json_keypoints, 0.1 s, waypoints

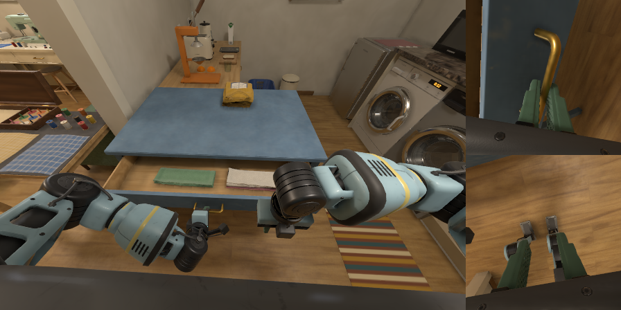R 326 -100 886, 0 -1 -100, -1 -100 1, 34. L 432 121 715, 78 0 -62, -62 0 -78, 10. Base. Head 3 48. Camera 181 4 1333, 67 3 -74, 5 -100 0
{"right": {"points": [325.8, -98.8, 1005.7, 326.1, -72.7, 885.5, 325.8, -126.7, 885.9]}, "left": {"points": [337.9, 121.4, 789.2, 422.8, 121.4, 703.1, 441.3, 121.5, 726.5]}, "base": [0.0, 0.0, 0.000], "head": [0.052, 0.838]}

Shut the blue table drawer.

{"right": {"points": [326.8, -100.4, 1004.8, 327.0, -73.1, 884.9, 326.6, -127.1, 884.7]}, "left": {"points": [347.4, 121.3, 788.7, 434.2, 122.3, 705.0, 449.7, 122.2, 724.7]}, "base": [0.3, -0.2, 0.000], "head": [0.057, 0.837]}
